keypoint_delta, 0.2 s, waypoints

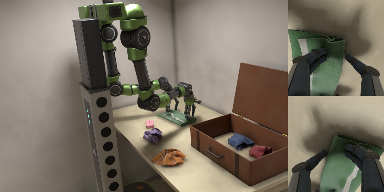R 256 783 1853, 0 100 0, -57 0 -82, 46, tips 0 -32 145, 12 31 147, -12 31 147. L 143 783 2005, 0 100 0, 78 0 63, 46, tips 0 32 146, 12 -31 147, -12 -31 147. Base. Camera 815, -3 31 95, 100 9 0

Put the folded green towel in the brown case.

R500512500499499501499499501t500500500i500500500m500500500 L500512500499499501499499501i500500500m500500500 B500500500
